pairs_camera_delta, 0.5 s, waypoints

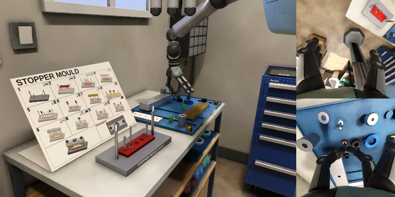R 151 -39 1286, 6 96 26, 81 11 -57, 3, tips 0 -11 145, 23 99 132, 0 10 147, -23 100 132. L 45 -150 371, -1 95 31, 15 -30 94, 126, tips 0 76 145, 23 -74 147, 0 -74 147, -23 -74 147. Base. Camera 418, 1 -95 -31

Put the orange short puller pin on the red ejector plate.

R: position x=-10 y=-45 z=-25 rotation rx=+0.6 ry=-0.3 rz=+0.1 grip=-3 thumb thumb_x=+0 thumb_y=+1 thumb_z=-1 index index_x=+0 index_y=+0 index_z=+0 middle middle_x=+0 middle_y=-2 middle_z=-1 ring ring_x=+0 ring_y=+0 ring_z=+1 | L: position x=+0 y=+0 z=+0 rotation rx=+0.1 ry=+0.0 rz=+0.1 | base forward=+0 left=+0 turn_left=+0.0
